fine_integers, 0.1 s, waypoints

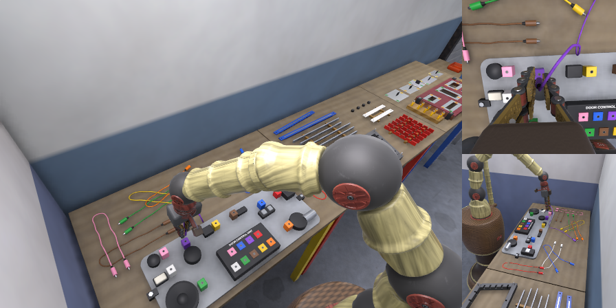R 494 341 949, 18 4 -98, 23 -97 0, 12. Base. Camera 31 411 1755, 64 -31 -70, -38 -92 6
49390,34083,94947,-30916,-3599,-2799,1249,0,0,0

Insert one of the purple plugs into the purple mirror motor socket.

49474,34092,95071,-30910,-3595,-2826,695,77,-19,1
